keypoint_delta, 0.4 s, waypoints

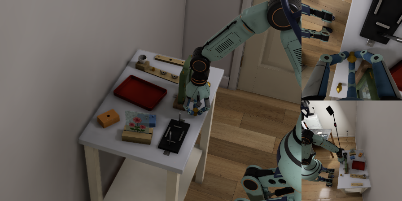R 198 1277 1331, 0 100 0, -84 0 54, 19, tips 0 -16 146, 15 8 146, -16 9 146. Base. Camera 1315, 1 68 74, 100 -1 0

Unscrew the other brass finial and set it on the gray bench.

R500512500488501509513501493t499507497i493498497m509494495 B500500500
